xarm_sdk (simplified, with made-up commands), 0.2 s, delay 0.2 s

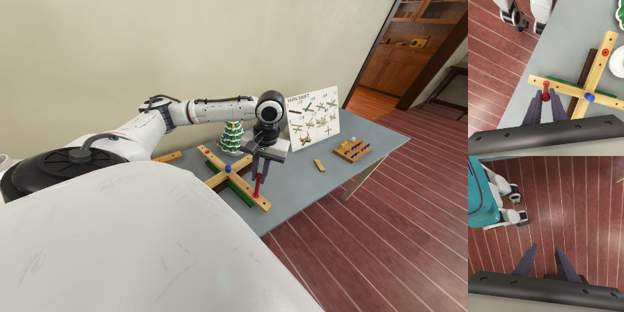R 300 -300 364, 0 0 -100, 92 -40 0, 47. L 401 279 183, 0 -1 -100, -46 89 0, 20. Base. Head 52 43. Camera 122 65 606, 45 57 -68, 78 -62 0
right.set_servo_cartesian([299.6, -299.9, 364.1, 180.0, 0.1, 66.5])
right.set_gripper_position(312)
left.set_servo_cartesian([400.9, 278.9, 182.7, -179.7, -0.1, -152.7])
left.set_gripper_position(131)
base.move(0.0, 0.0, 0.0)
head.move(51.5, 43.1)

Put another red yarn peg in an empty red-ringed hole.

left.set_servo_cartesian([401.0, 279.1, 177.9, -179.7, -0.2, -152.7])
left.set_gripper_position(7)
